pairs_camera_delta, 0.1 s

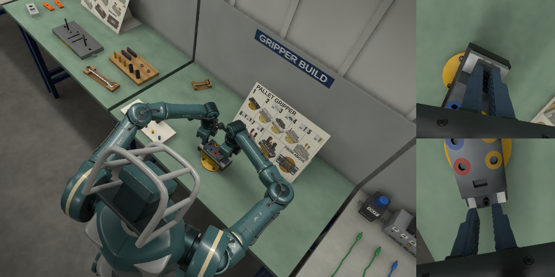R 88 80 1326, -10 56 82, 67 -58 47, 18. L -12 8 1394, -11 57 81, 51 -67 54, 9. Base. Camera 1253, 11 -56 -82

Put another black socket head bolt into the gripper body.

R: position x=+0 y=+0 z=+0 | L: position x=+0 y=+1 z=+1 rotation rx=-0.4 ry=+2.0 rz=+2.9 grip=-9 | base forward=+0 left=+0 turn_left=+0.0
